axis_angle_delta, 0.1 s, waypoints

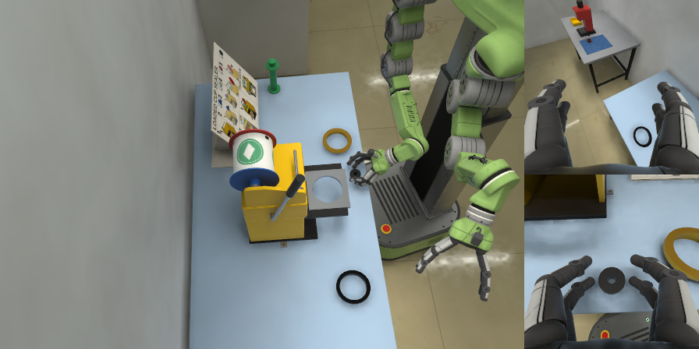R 311 31 33, 75 -21 -63, -27 -96 0, 54, tips 18 -35 146, 18 35 147, -18 35 146, -18 -35 147. L 364 609 532, 57 58 -59, 71 -70 0, 126, tips 18 74 147, 18 -74 147, -18 -74 147, -18 74 147. Base. Camera 811 810 1667, -9 -48 -87, -95 31 -7

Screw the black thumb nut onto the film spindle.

right position: 0.0 0.0 0.0; rotation: 0.29 0.82 -0.50 6.0; gripper: 5.4; thumb: 0.0 0.1 0.0; index: 0.0 -0.1 -0.1; middle: 0.0 0.1 0.1; ring: 0.0 0.0 0.0
left position: 0.0 0.0 0.0; rotation: -0.08 -0.99 -0.05 0.4; middle: 0.0 0.0 0.0
base: 0.0 0.0 0.0
